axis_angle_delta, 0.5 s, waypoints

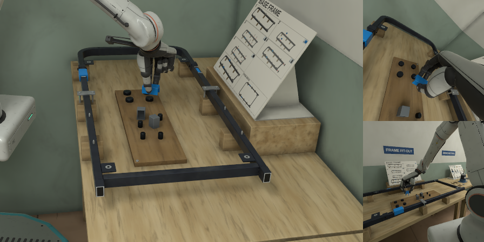R 554 243 101, 2 13 -99, 17 98 13, 24, tips 21 45 176, 34 90 178, 9 90 177, -14 59 80, -31 59 73. Base. Camera 671 -1317 764, 0 89 -45, 100 3 6

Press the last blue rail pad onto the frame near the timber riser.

position: 5.9 6.8 3.9; rotation: 0.01 -0.02 -1.00 24.7; gripper: 0.9; thumb: 0.2 1.8 -0.6; index: -0.2 -0.8 -0.3; middle: -0.1 -0.8 -0.4; ring: -0.1 0.1 -0.1; little: 0.0 0.0 0.0
base: 0.0 0.0 0.0
